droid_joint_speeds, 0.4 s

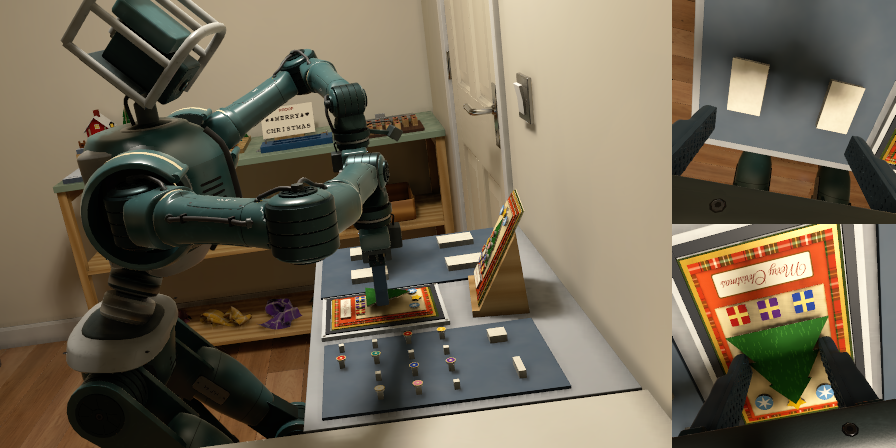R joints 91 39 -93 116 -90 87 77, 390 -118 38, -1 1 -100, 0 100 1, 58. L joints 116 37 -105 117 -71 82 -104, 375 116 122, -1 0 -100, 0 -100 0, 110. Torso joints 289. Base. Camera 388 -1293 535, -5 95 -30, 99 0 -15

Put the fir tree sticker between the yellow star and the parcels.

[-0.06, 0.00, -0.04, 0.01, -0.07, -0.05, 0.00, 0.39, 0.00, 0.00, 0.00, 0.00, 0.00, 0.00, 0.00, 0.00, 0.000, 0.000, 0.000, 0.000]
